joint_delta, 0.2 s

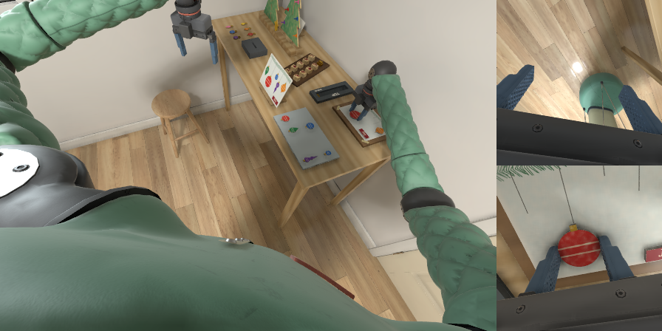R joints 45 15 -34 69 34 -101 72, 932 -179 26, 0 0 -100, -74 -67 0, 50. L joints 65 70 -61 115 84 -98 43, 676 433 308, 0 0 -100, 0 -100 0, 110. Torso joints 799. Base. Head 22 60. Camera 126 29 721, 46 19 -87, 38 -93 0

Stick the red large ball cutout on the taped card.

R500500500499500500500515 E499500
